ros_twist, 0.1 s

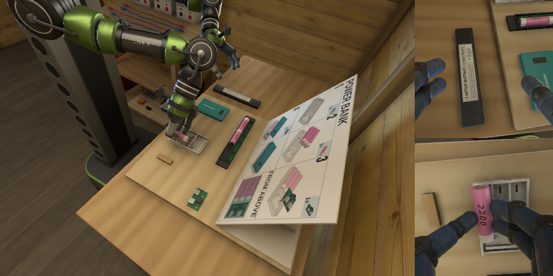R 454 -130 72, -10 -1 -99, 0 100 -1, 12, tips 0 -15 145, 12 14 146, -12 15 146. L 457 190 120, 69 -14 -71, -21 -98 0, 80, tips 0 49 145, 12 -48 146, -12 -48 147. Base. Camera 695 -467 555, -25 58 -77, 87 48 8

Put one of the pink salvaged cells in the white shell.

right_twist: {linear: {x: -0.001, y: 0.005, z: -0.047}, angular: {x: -0.04, y: -0.01, z: -0.01}}
right_gripper: {position: 0.000}
right_thumb: {thumb_x: 0.000, thumb_y: 0.000, thumb_z: 0.000}
right_index: {index_x: 0.000, index_y: 0.000, index_z: 0.000}
right_middle: {middle_x: 0.000, middle_y: 0.000, middle_z: 0.000}
left_twist: {linear: {x: 0.000, y: 0.000, z: 0.000}, angular: {x: 0.00, y: 0.00, z: 0.00}}
left_gripper: {position: 0.080}
left_thumb: {thumb_x: 0.000, thumb_y: 0.000, thumb_z: 0.000}
left_index: {index_x: 0.000, index_y: 0.000, index_z: 0.000}
left_middle: {middle_x: 0.000, middle_y: 0.000, middle_z: 0.000}
cmd_vel: {linear: {x: 0.000, y: 0.000}, angular: {z: 0.00}}
